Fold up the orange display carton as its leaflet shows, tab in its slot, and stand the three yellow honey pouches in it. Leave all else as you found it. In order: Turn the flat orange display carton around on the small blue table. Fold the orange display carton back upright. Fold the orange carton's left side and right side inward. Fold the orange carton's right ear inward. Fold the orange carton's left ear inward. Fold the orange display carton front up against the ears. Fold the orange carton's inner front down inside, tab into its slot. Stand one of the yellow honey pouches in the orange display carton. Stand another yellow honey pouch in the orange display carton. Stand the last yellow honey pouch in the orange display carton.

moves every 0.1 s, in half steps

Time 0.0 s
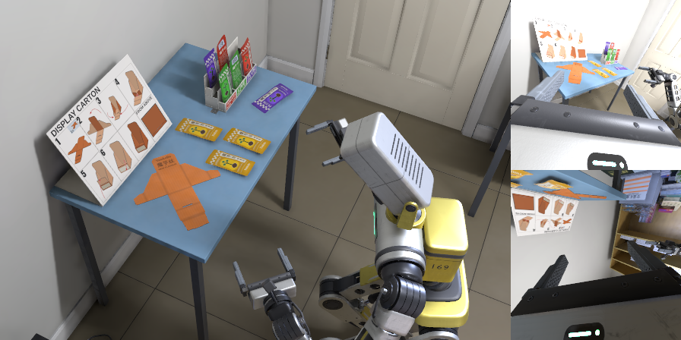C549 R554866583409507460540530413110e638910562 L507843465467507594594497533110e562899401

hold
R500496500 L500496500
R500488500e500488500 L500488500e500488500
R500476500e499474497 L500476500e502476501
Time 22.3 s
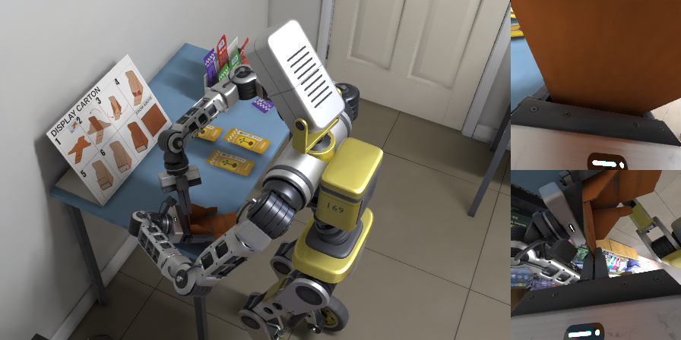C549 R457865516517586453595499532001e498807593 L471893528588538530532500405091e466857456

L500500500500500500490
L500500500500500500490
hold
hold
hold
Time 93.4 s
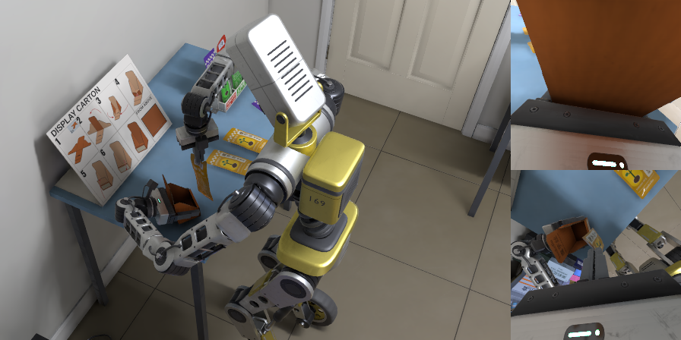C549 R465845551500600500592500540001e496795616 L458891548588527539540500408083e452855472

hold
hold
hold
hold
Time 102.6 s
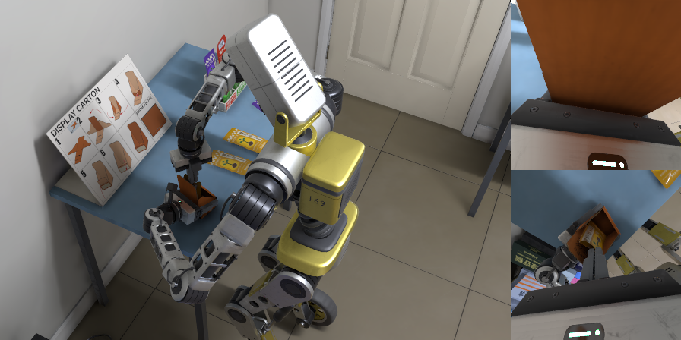C549 R460862545500600500592500540001e492804610 L468891556566528570573500431083e463861454

hold
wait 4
R508498510
R515496520
R518494524
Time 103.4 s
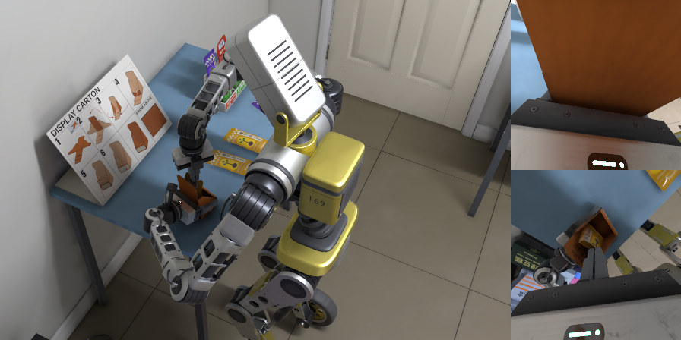C549 R461862547500600500592500540001e493804612 L468891556566527570573500431083e463861454

R517496521
R513498516
R508498513
R508498510
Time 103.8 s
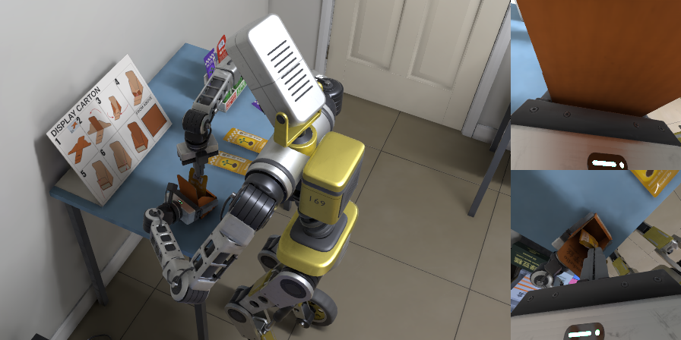C549 R464861551500600500592500540001e496804616 L468891556566528570573500431083e463861454

R507500507
R507500507
R508498510
R510498514e509490511
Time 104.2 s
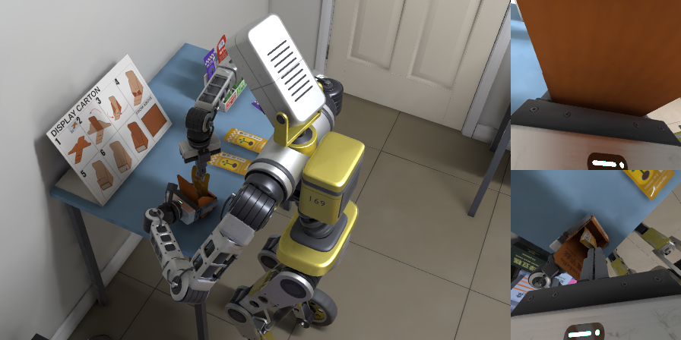C549 R466861553500600500592500540001e498804618 L468891556566527570573500431083e463861454

R512498515
R508498510
hold
R500500500
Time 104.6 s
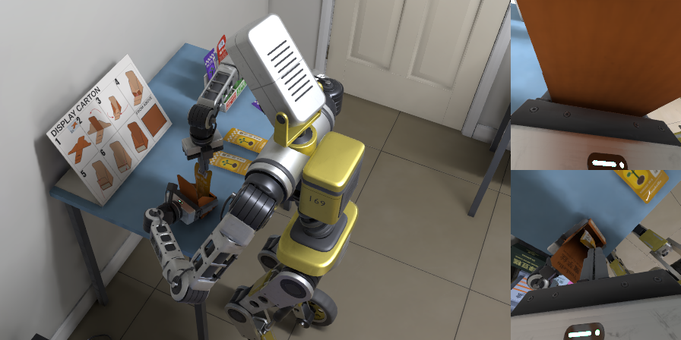C549 R467861555500600500592500540001e499802620 L468891556566528570573500431083e463861454

hold
hold
hold
hold
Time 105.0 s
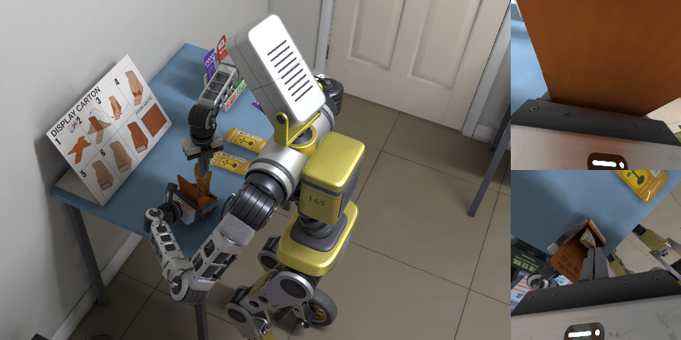C549 R468861555500600500592500540001e499802620 L468891556566528570573500431083e463861454

hold
hold
hold
R504498505
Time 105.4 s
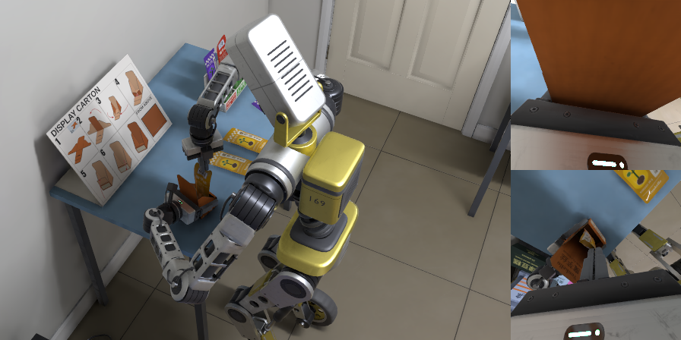C549 R468861555500600500592500540001e499802620 L468891556566528570573500431083e463861454

R509498511
R513500513
R512502511
R507506507
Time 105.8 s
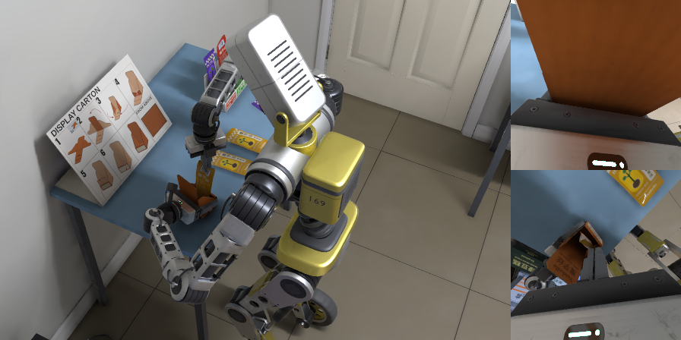C549 R470861558500600500592500540001e502802622 L468891556566528570573500431083e463861454

R502510504
R498508499
R493504493
R485500483
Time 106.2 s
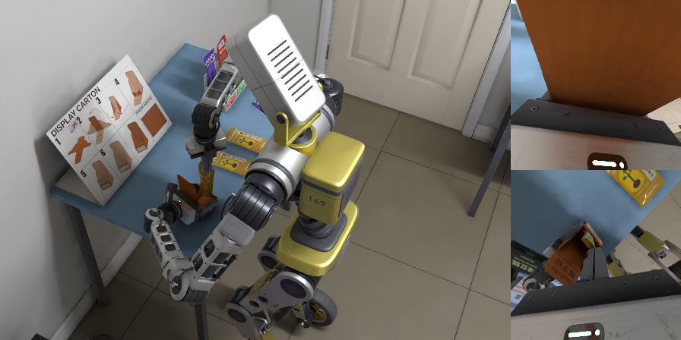C549 R470862558500600500592500540001e501803622 L468891556566528570573500431083e463861454

R481498475
R477500470
R474500468
R471504468
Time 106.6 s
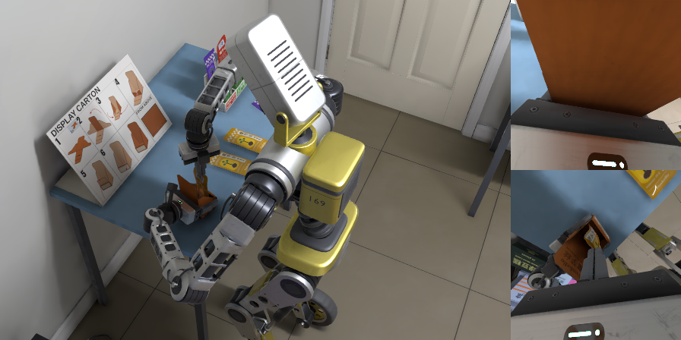C549 R464862551500600500592500540001e496803616 L468891556566528570573500431083e463861454

R473506469
R480506477
R487504484
R493502493
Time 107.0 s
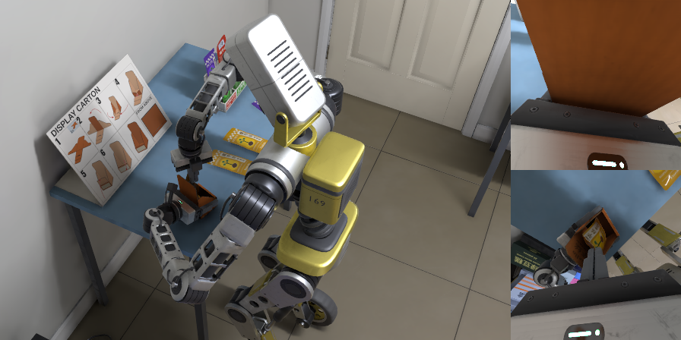C549 R460863546500600500592500540001e492804610 L468891556566528570573500431083e463861454

R497500498
hold
hold
hold
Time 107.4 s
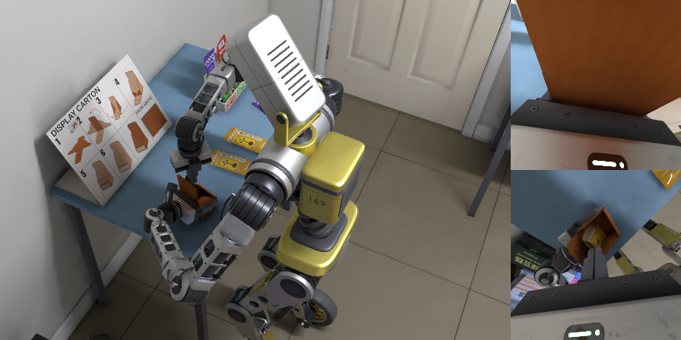C549 R459863546500600500592500540001e492804610 L468891556566527570573500431083e463861454

hold
hold
hold
hold
